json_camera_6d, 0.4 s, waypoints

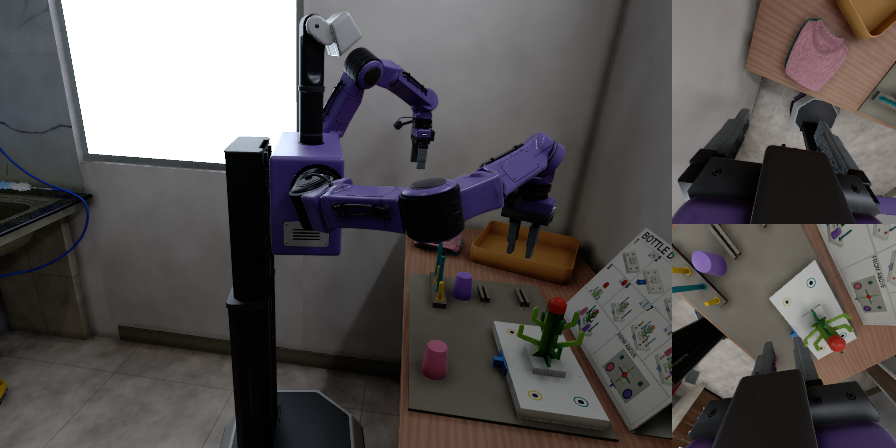R 405 56 942, -3 93 36, 80 23 -55, 28. L 294 -223 1541, -3 93 37, 3 37 -93, 94. Base. Camera 639, 3 -93 -37
{"right": {"position": [0.405, 0.056, 0.942], "rotation": [0.596, -0.274, 0.755, 0.803, 0.235, -0.548], "gripper": 0.028}, "left": {"position": [0.294, -0.223, 1.541], "rotation": [0.999, 0.019, 0.044, 0.034, 0.368, -0.929], "gripper": 0.094}, "base": [0.000, 0.000, 0.000]}

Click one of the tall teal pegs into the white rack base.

{"right": {"position": [0.325, 0.012, 1.096], "rotation": [0.595, -0.273, 0.756, 0.803, 0.244, -0.544], "gripper": 0.036}, "left": {"position": [0.294, -0.223, 1.541], "rotation": [0.999, 0.018, 0.043, 0.034, 0.367, -0.930], "gripper": 0.094}, "base": [0.000, 0.000, 0.000]}
